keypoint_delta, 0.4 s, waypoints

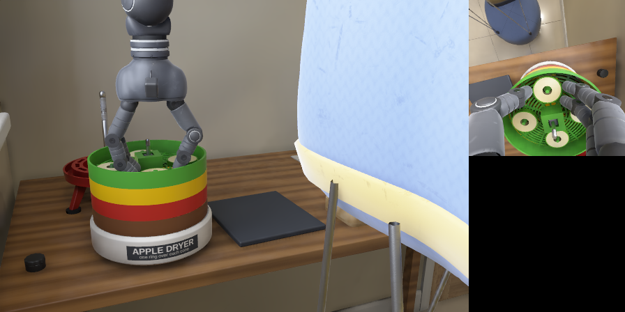R -133 230 724, -1 100 0, -99 -1 -11, 54, tips 0 -39 177, 15 38 178, -15 37 178. Base. Camera 400, 0 28 96, 100 0 0

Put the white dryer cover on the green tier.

R513461507496501499505501500t500500500i500498500m500501500
